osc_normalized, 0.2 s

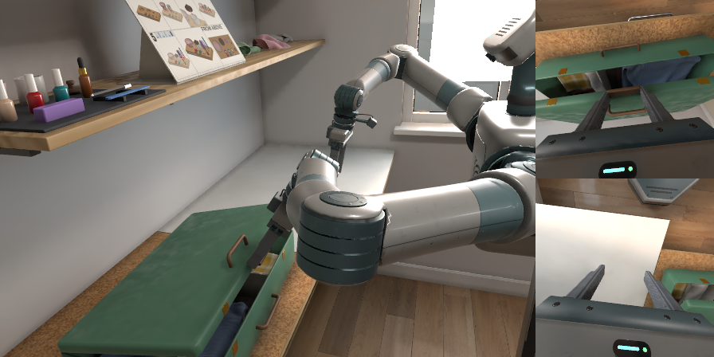R 513 -246 222, 18 -1 -98, 7 100 0, 90. L 592 247 214, 55 1 -83, -2 100 0, 70. Base. Camera 263 1012 738, 33 -86 -38, -94 -33 -7

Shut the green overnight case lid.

[0.000, 0.000, 0.000, 0.000, 0.000, 0.000, -0.41, -0.024, -0.002, -0.121, 0.000, 0.000, 0.000, 0.01, 0.000, 0.000, 0.000]
